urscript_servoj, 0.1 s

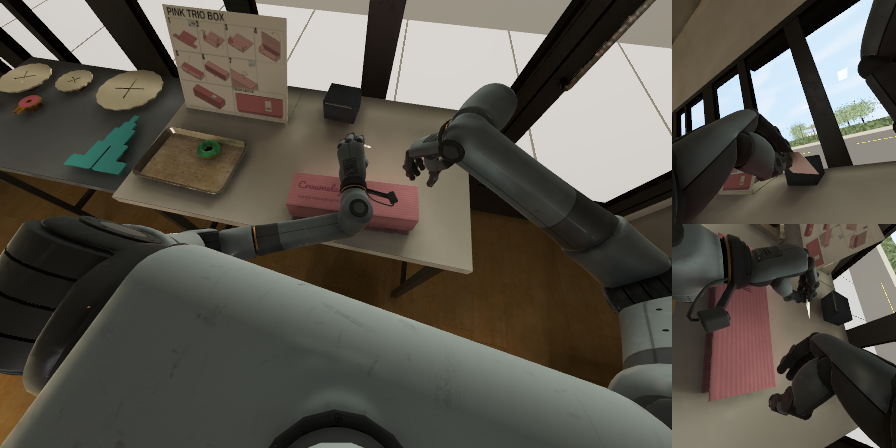R joints 46 45 -51 114 57 -81 6, 526 -74 137, -6 -31 -95, 50 81 -30, 32, tips 17 22 124, 26 70 125, 6 71 125, -15 71 121. L joints 14 29 -55 97 -68 -76 121, 574 108 138, 85 8 -51, -43 -45 -78, 0, tips 17 -45 122, 24 -55 124, 6 -54 124, -13 -51 121. Torso joints 680. Base. Head 19 64. Camera 109 20 613, 41 14 -90, 32 -95 0
servoj([0.7967, 0.7927, -0.8840, 1.9962, 0.9962, -1.4149, 0.0994]) # right
rq_move(171) # right
set_thumb([0.017, 0.022, 0.124]) # right
set_index([0.026, 0.070, 0.125]) # right
set_middle([0.006, 0.071, 0.125]) # right
set_ring([-0.015, 0.071, 0.121]) # right
servoj([0.2393, 0.5029, -0.9673, 1.6950, -1.1932, -1.3323, 2.1101]) # left
rq_move(255) # left
set_thumb([0.017, -0.045, 0.122]) # left
set_index([0.024, -0.055, 0.124]) # left
set_middle([0.006, -0.054, 0.124]) # left
set_ring([-0.013, -0.051, 0.121]) # left
set_torso([0.680])
set_base([0.000, 0.000, 0.0000])
set_head([0.3286, 1.1194])

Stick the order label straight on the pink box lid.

servoj([0.8014, 0.7802, -0.8924, 1.9910, 0.9878, -1.4152, 0.1065]) # right
set_middle([0.006, 0.070, 0.124]) # right
servoj([0.2249, 0.3776, -1.0357, 1.6310, -1.3179, -1.4648, 2.1279]) # left
set_thumb([0.019, -0.051, 0.120]) # left
set_index([0.023, -0.048, 0.122]) # left
set_middle([0.006, -0.052, 0.123]) # left
set_base([0.000, 0.000, -0.0004])
